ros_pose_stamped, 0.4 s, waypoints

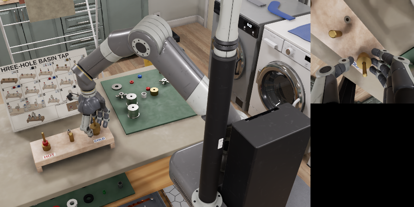R 536 316 100, 0 0 -100, 66 -75 0, 48, tips 0 -37 176, 30 34 178, 0 35 178, -30 35 178. Base. Camera -552 558 1054, 71 -35 -61, -45 -89 -2
pose: {position: {x: 0.5356, y: 0.3158, z: 0.0996}, orientation: {x: 0.936, y: 0.353, z: 0.001, w: 0.001}}
gripper: {position: 0.0482}
thumb: {thumb_x: 0.0000, thumb_y: -0.0366, thumb_z: 0.1757}
index: {index_x: 0.0303, index_y: 0.0341, index_z: 0.1783}
middle: {middle_x: 0.0000, middle_y: 0.0349, middle_z: 0.1783}
ring: {ring_x: -0.0303, ring_y: 0.0346, ring_z: 0.1780}
base: {forward: 0.0000, left: 0.0000, turn_left: 0.000}

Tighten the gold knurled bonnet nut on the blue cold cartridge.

pose: {position: {x: 0.5338, y: 0.3122, z: 0.0996}, orientation: {x: 0.700, y: 0.714, z: -0.001, w: 0.000}}
gripper: {position: 0.0480}
thumb: {thumb_x: 0.0000, thumb_y: -0.0359, thumb_z: 0.1759}
index: {index_x: 0.0303, index_y: 0.0344, index_z: 0.1783}
middle: {middle_x: 0.0000, middle_y: 0.0336, middle_z: 0.1782}
ring: {ring_x: -0.0303, ring_y: 0.0345, ring_z: 0.1785}
base: {forward: 0.0001, left: 0.0000, turn_left: 0.000}
